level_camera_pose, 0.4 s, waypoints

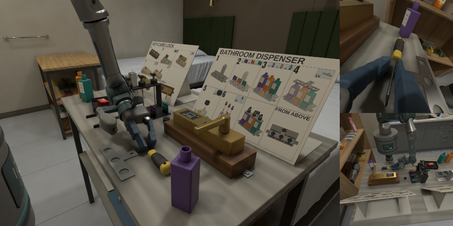R -81 338 521, 46 45 -77, -84 -4 -53, 16. Camera 357, -1 40 92, 100 2 0
R480585380546545423416496447016

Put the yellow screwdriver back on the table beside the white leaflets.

R480585380546545424416496447000
